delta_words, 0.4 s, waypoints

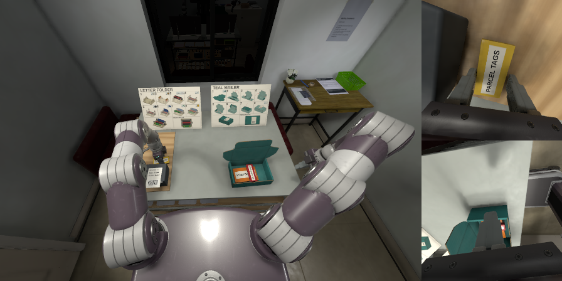R 451 703 364, -30 95 13, 6 15 -99, 0. L -308 839 487, 0 100 -1, -22 1 98, 54. Base. Camera 871, 0 80 60, 100 0 0

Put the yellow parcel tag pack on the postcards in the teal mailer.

R right 0 L down 8 near 1 tipaway 0 B500500500
